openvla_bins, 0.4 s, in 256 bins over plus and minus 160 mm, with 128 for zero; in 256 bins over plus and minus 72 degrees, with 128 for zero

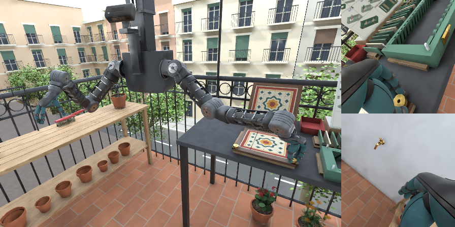R -625 22 917, 6 93 36, -46 35 -82, 96, tips 15 -12 123, 21 106 124, 4 106 125, -13 107 122. L 535 200 751, 5 93 37, -92 19 -34, 19, tips 16 -31 124, 23 -64 125, 6 -65 125, -10 -41 63. Base. Camera 533, -6 -93 -36

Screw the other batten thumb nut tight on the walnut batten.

128 128 128 128 128 128 255 128 128 128 128 128 128 128 128 128 128 128 128 127 128 128 133 209 160 10 127 128 128 128 130 128 128 129 128 128 127 125 128 128 128
